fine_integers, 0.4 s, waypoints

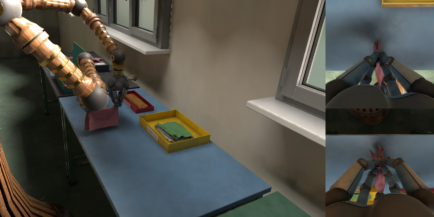R 438 123 159, 0 0 -100, 71 70 0, 6, tips 0 -11 179, 14 1 179, 2 14 178, -15 1 180. L 623 123 164, 0 0 -100, 70 -71 0, 2, tips 0 9 183, 10 -1 184, 3 -13 181, -11 0 184. Base. Camera 93 -1316 808, 46 79 -40, 87 -48 6
43784,12316,15854,-12058,-28969,-2,614,0,-1135,17924,1373,122,17900,162,1439,17797,-1516,52,17959,62251,12297,16373,29061,11932,-47,234,0,908,18320,989,-77,18371,299,-1286,18137,-1050,16,18386,0,0,0

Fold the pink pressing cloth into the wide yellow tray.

43802,12324,17833,-12070,-29064,-60,0,0,-230,17439,-50,47,17103,29,292,17145,-10,-7,17172,62411,12309,18219,29023,11916,71,0,0,-841,17492,-1140,29,17267,21,553,17099,1184,-3,17279,-42,-1,0
